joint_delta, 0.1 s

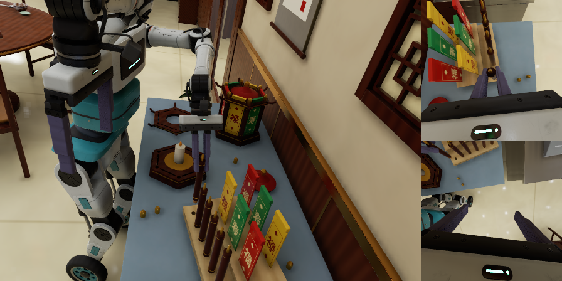R joints 141 -2 89 82 39 98 96, 285 -542 470, 0 0 -100, 0 -100 0, 128. L joints 102 -11 -101 72 -85 53 -160, 471 -243 223, 22 -46 -86, -90 -43 0, 20. Torso joints 383. Base. Camera 551 -958 834, -7 82 -57, 97 19 15

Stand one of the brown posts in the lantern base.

R499499500502501498499500 L553556463620455485676480 T501 B500500500
